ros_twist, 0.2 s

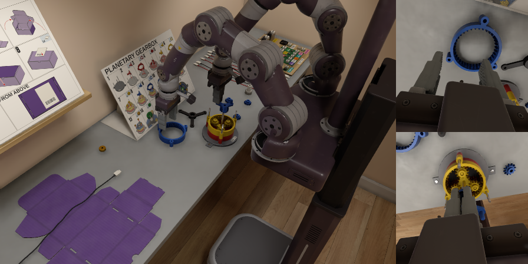R 364 -18 164, -1 0 -100, 0 -100 0, 6. L 483 137 94, 0 0 -100, 7 -100 0, 60. Base. Camera -106 932 948, 37 -64 -67, -83 -55 7

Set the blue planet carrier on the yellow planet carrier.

right_twist: {linear: {x: -0.001, y: -0.001, z: -0.024}, angular: {x: -0.05, y: -0.04, z: -0.06}}
right_gripper: {position: 0.000}
left_twist: {linear: {x: 0.000, y: 0.000, z: 0.000}, angular: {x: 0.00, y: 0.00, z: 0.00}}
left_gripper: {position: 0.060}
cmd_vel: {linear: {x: 0.000, y: 0.000}, angular: {z: 0.00}}
